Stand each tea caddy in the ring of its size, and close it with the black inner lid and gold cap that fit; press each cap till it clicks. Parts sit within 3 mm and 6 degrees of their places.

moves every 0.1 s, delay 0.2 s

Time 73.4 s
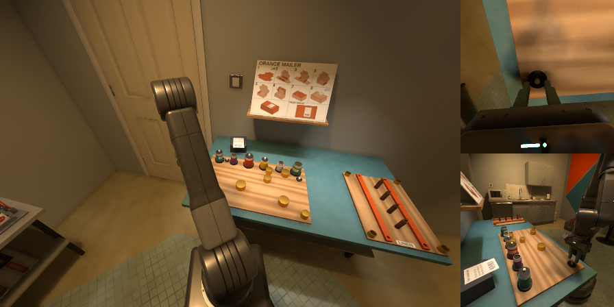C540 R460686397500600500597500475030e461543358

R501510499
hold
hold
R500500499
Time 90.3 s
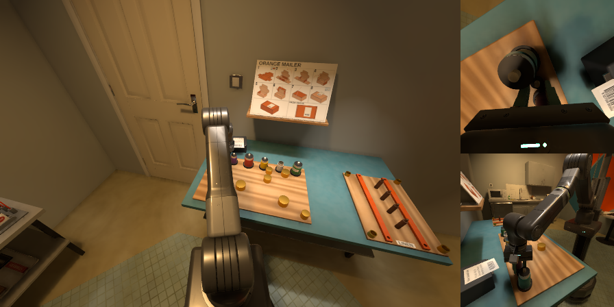C540 R493689458500600500557500582030e484575385

hold
hold
R500499499500500500470
hold
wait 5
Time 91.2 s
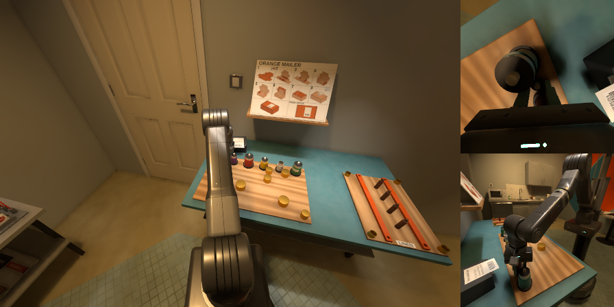C540 R493690459500600500557500582030e484575385

hold
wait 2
R500494499
R500484499
R502470499
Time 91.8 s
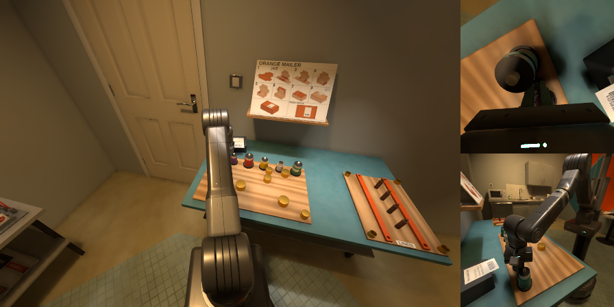C540 R493690458500600500557500582010e484575385

R503457498
R507450498
R511448497
R520454494
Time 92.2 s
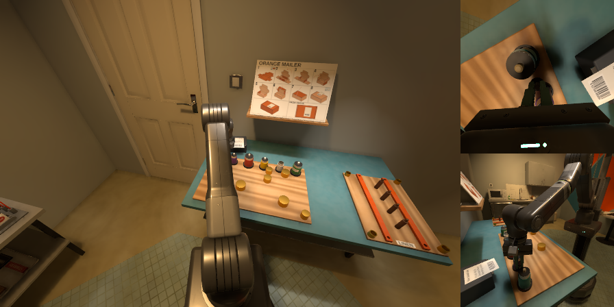C540 R495672458500600500557500582010e486564380

R530464491
R541478489
R547494488
R551504486
